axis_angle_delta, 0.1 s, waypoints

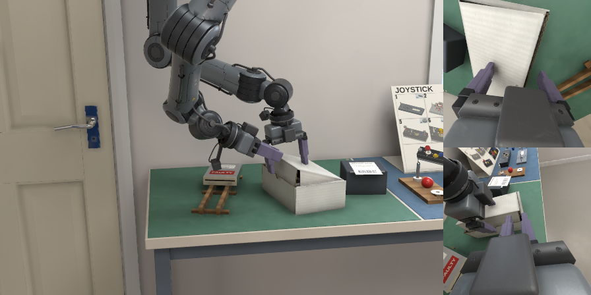R 146 -81 174, 84 -29 -46, -33 -94 -2, 20. L 250 -16 111, 13 -5 -99, -94 30 -14, 94. Base. Camera -772 -1145 584, 55 79 -27, 81 -58 -2

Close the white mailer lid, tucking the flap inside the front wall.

right position: -0.1 0.0 0.0; rotation: 0.30 0.95 0.07 0.6
left position: -1.0 0.4 -1.0; rotation: 0.38 0.93 -0.01 6.4
base: 0.0 0.0 0.0
